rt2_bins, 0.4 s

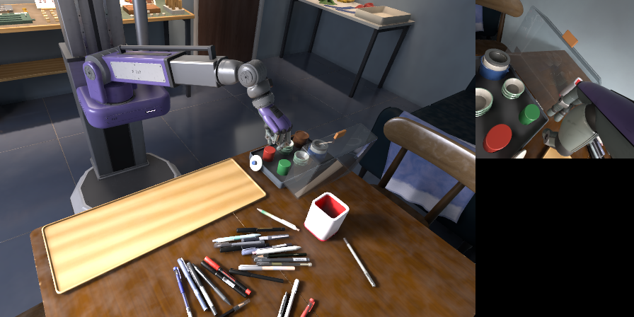R 694 330 137, 0 0 -100, 93 37 0, 21, tips 15 30 122, 24 65 123, 6 65 123, -9 32 78, -18 32 70. Base. Camera 1216 -217 682, -61 47 -64, 54 84 10

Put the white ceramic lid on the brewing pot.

0 117 110 113 182 140 115 182 128 126 128 128 130 128 128 131 128 128 128 128 128 128 128 128 128 128
